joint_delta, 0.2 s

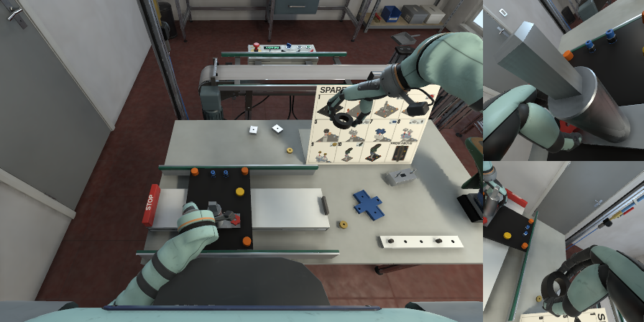R joints 47 72 -38 105 118 -74 -3, 459 -252 341, 0 0 -100, 50 87 0, 38, tips 13 13 104, 18 63 105, 3 64 105. L joints -6 11 -42 119 10 -118 115, 292 128 90, 0 -7 -100, -78 -62 5, 29, tips 13 -18 105, 20 -60 105, 5 -60 105. Torso joints 378. Base. Head 0 54. Camera 74 -2 718, 57 0 -82, 0 -100 0

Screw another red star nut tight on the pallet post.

R501500499501499500502485t501517497i499490498m501494498 L496486504493488490512493t499496500i500502500m500502500 B500500500
